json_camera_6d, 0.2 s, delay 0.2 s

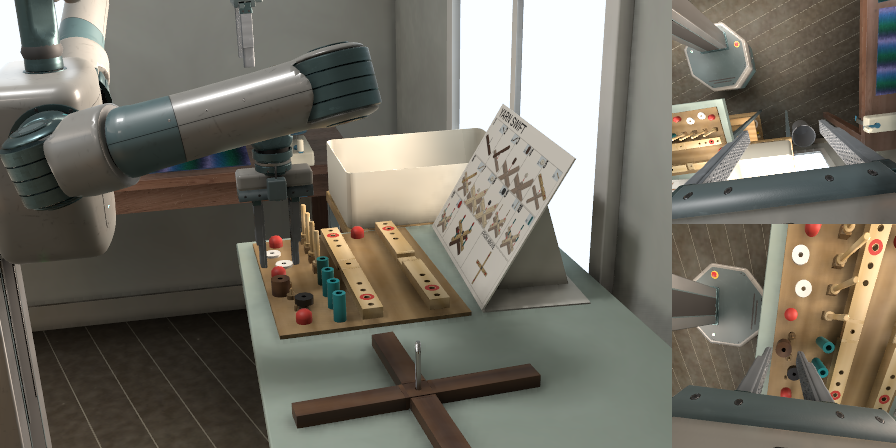R -101 61 1572, 4 94 34, 98 -10 16, 46. L -206 -384 2022, 4 94 34, -19 -33 93, 128. Base. Camera 673, -4 -94 -34
{"right": {"position": [-0.101, 0.061, 1.572], "rotation": [-0.183, -0.324, 0.928, 0.982, -0.099, 0.159], "gripper": 0.046}, "left": {"position": [-0.206, -0.384, 2.022], "rotation": [-0.982, 0.099, -0.161, -0.185, -0.330, 0.926], "gripper": 0.128}, "base": [0.000, 0.000, 0.000]}

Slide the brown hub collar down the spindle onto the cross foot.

{"right": {"position": [-0.102, 0.064, 1.574], "rotation": [-0.193, -0.328, 0.925, 0.980, -0.108, 0.166], "gripper": 0.046}, "left": {"position": [-0.206, -0.384, 2.021], "rotation": [-0.982, 0.100, -0.160, -0.185, -0.331, 0.925], "gripper": 0.128}, "base": [0.000, 0.000, 0.000]}
